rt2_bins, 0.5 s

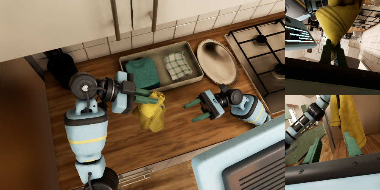R 496 44 1134, -15 97 18, 99 15 -2, 52. L 515 204 1336, -25 -87 -42, 96 -28 -1, 8. Base. Camera 265 316 1944, 40 -13 -91, -29 -96 1

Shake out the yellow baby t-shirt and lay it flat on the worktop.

0 128 128 128 128 128 128 136 128 128 128 128 128 128 243 128 128 128
